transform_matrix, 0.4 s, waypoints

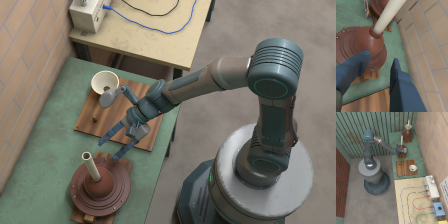R 535 104 931, 62 52 -59, 79 -46 41, 48. Camera 270 490 2063, 8 -43 -90, -97 -24 3
matrix: 0.058 0.786 0.615 0.535 0.715 -0.463 0.524 0.104 0.697 0.410 -0.589 0.931; gripper: 0.048

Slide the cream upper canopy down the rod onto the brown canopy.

matrix: 0.020 0.741 0.671 0.556 0.947 -0.229 0.225 0.022 0.321 0.631 -0.706 0.911; gripper: 0.044
